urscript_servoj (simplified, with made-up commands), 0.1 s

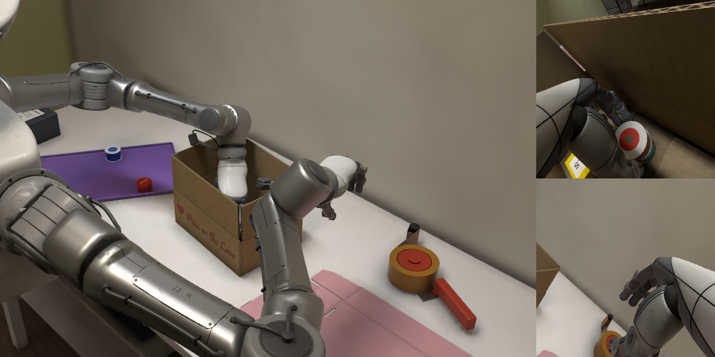R joints 28 81 -32 134 33 -45 57, 608 -294 272, 40 15 -91, 85 31 42, 54, tips 13 16 134, 25 85 135, 6 86 135, -12 87 131. L joints 65 35 -67 94 101 -73 -52, 565 21 55, -3 12 -99, 48 87 9, 60, tips 12 -12 134, 25 -89 135, 7 -89 136, -11 -86 131. Torso joints 725. Base. Camera -207 -1058 1046, 54 64 -55, 77 -64 1
right: servoj([0.4831, 1.4065, -0.5648, 2.3371, 0.5820, -0.7819, 0.9930])
right: rq_move(123)
right: set_thumb([0.013, 0.016, 0.134])
right: set_index([0.025, 0.085, 0.135])
right: set_middle([0.006, 0.086, 0.135])
right: set_ring([-0.012, 0.087, 0.131])
left: servoj([1.1386, 0.6037, -1.1676, 1.6367, 1.7553, -1.2688, -0.9136])
left: rq_move(107)
left: set_thumb([0.012, -0.012, 0.134])
left: set_index([0.025, -0.089, 0.135])
left: set_middle([0.007, -0.089, 0.136])
left: set_ring([-0.011, -0.086, 0.131])
set_torso([0.725])
set_base([0.000, 0.000, 0.0000])

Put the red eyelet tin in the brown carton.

right: servoj([0.4820, 1.4065, -0.5641, 2.3370, 0.5813, -0.7809, 0.9934])
right: set_thumb([0.012, 0.016, 0.134])
right: set_index([0.025, 0.084, 0.135])
right: set_middle([0.006, 0.086, 0.136])
left: rq_move(105)
left: set_index([0.025, -0.090, 0.135])
left: set_middle([0.007, -0.088, 0.136])
left: set_ring([-0.011, -0.090, 0.131])
set_base([0.000, 0.000, -0.0002])
